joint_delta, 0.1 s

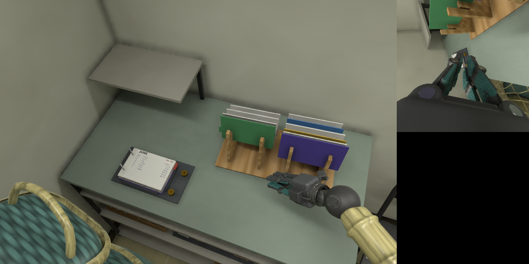R joints 112 84 61 129 -55 -34 64, 589 -244 270, 30 79 -54, -50 -35 -79, 12. Torso joints 710. Base. Camera 91 -293 1213, 51 31 -80, 39 -92 -11

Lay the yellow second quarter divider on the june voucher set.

R568467499491353420720500
